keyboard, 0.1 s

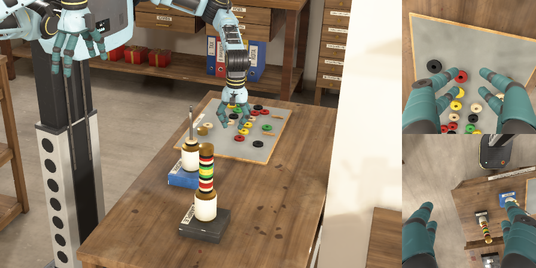R -287 500 1305, 0 100 0, 52 0 86, 112, tips 19 -66 131, 19 66 131, -19 66 131, -19 -66 131. L 113 867 1707, -1 100 0, -99 -1 16, 32, tips 19 24 131, 19 -24 131, -19 -24 131, -19 24 131. Base. Camera 953, 0 47 88, 100 -1 0

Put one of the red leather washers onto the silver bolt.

L> d4 f11 w3
